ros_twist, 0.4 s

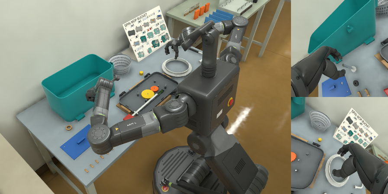R 449 -298 901, 0 0 -100, 99 -15 0, 58, tips 15 10 124, 24 83 125, 6 83 126, -10 40 66, -21 39 59. L 530 280 855, 0 0 -100, -100 0 0, 38, tips 15 -20 124, 24 -73 125, 6 -73 125, -10 -40 66, -21 -39 59. Base. Camera -299 823 1848, 46 -53 -71, -75 -66 0

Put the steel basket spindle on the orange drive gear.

right_twist: {linear: {x: 0.002, y: -0.069, z: 0.045}, angular: {x: 0.00, y: 0.01, z: 0.11}}
right_gripper: {position: 0.058}
right_thumb: {thumb_x: 0.000, thumb_y: 0.000, thumb_z: 0.000}
right_index: {index_x: 0.000, index_y: 0.000, index_z: 0.000}
right_middle: {middle_x: 0.000, middle_y: 0.000, middle_z: 0.000}
right_ring: {ring_x: 0.000, ring_y: 0.000, ring_z: 0.000}
right_little: {little_x: 0.000, little_y: 0.000, little_z: 0.000}
left_twist: {linear: {x: 0.000, y: -0.001, z: 0.000}, angular: {x: 0.00, y: 0.00, z: 0.00}}
left_gripper: {position: 0.038}
left_thumb: {thumb_x: 0.000, thumb_y: 0.000, thumb_z: 0.003}
left_index: {index_x: 0.000, index_y: 0.000, index_z: 0.000}
left_middle: {middle_x: 0.000, middle_y: -0.003, middle_z: 0.000}
left_ring: {ring_x: 0.000, ring_y: 0.001, ring_z: 0.003}
left_little: {little_x: 0.000, little_y: 0.003, little_z: 0.000}
cmd_vel: {linear: {x: 0.000, y: 0.000}, angular: {z: 0.000}}
